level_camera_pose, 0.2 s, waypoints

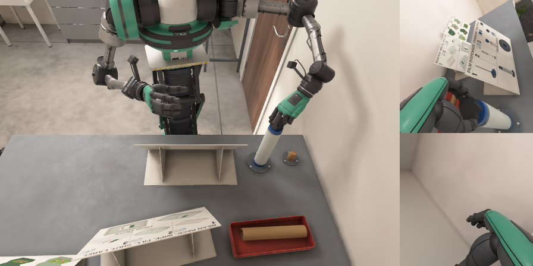R -38 498 514, 99 -11 -11, -14 -39 -91, 96, tips 15 -12 123, 21 106 124, 4 106 125, -13 107 122, -28 104 102. L 327 672 569, 2 100 -1, 82 -1 58, 37, tips 15 -20 124, 25 -72 125, 5 -72 125, -11 -43 56, -22 -42 51. Base. Camera 987, 3 80 60, 100 -4 0
R490625378599489489486461409096t500500500i500500500m500500500r500500500l500500500 L582668392502600499582499558037t500500500i500500500m500500500r500500500l500500500 B500500500

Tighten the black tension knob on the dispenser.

R491625378599489489486461409096 L582669392501600501599499512023t504455481i496525492m501523490r501501500 B500500501
